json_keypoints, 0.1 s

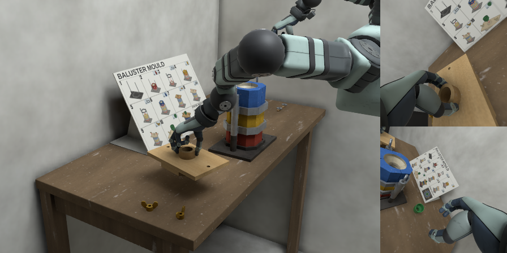R 434 -293 320, 0 0 -100, 94 34 1, 41, tips 13 12 105, 20 66 106, 5 66 105, -8 34 55. L 466 317 112, 5 -1 -100, -98 -22 -4, 40, tips 13 -12 105, 20 -64 106, 5 -66 106, -8 -34 49. Base. Camera -103 1221 598, 49 -79 -36, -85 -53 0
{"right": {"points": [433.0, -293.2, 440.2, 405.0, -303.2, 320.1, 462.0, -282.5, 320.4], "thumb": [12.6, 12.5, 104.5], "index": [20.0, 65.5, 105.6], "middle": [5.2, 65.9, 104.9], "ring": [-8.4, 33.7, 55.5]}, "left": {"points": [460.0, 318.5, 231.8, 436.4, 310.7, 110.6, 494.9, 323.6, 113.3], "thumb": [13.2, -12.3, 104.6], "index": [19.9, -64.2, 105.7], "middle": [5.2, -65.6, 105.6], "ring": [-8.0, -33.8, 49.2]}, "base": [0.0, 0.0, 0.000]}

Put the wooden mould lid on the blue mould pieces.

{"right": {"points": [432.5, -293.1, 440.3, 404.5, -303.0, 320.2, 461.6, -282.3, 320.5], "thumb": [12.5, 12.4, 104.5], "index": [20.0, 65.4, 105.6], "ring": [-8.4, 33.7, 55.6]}, "left": {"points": [459.7, 318.4, 292.8, 442.1, 315.3, 172.0, 487.4, 319.5, 173.8], "thumb": [13.2, -21.4, 103.7], "index": [19.6, -59.4, 104.3], "middle": [5.1, -59.7, 104.3], "ring": [-8.0, -34.8, 47.5]}, "base": [0.0, -0.1, 0.000]}
